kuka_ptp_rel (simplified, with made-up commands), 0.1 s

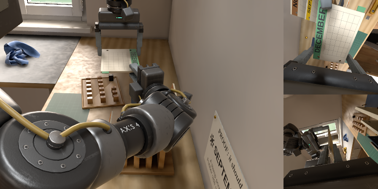R joints 65 27 -90 84 -17 54 -37, 470 22 287, -41 91 0, 0 0 -100, 16. L joints 110 19 -109 124 -70 9 110, 421 133 295, 0 0 -100, -99 -11 0, 104. Torso joints 813. Base. Camera 484 -581 602, 1 84 -54, 100 1 4

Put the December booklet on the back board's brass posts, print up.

R: PTP_REL {A1 0.03, A2 0.42, A3 -0.01, A4 0.43, A5 0.12, A6 -0.54, A7 -0.27}
L: PTP_REL {A1 0.00, A2 0.68, A3 -0.18, A4 0.14, A5 -0.06, A6 -0.09, A7 -0.57}
L: GRIP(90.0)
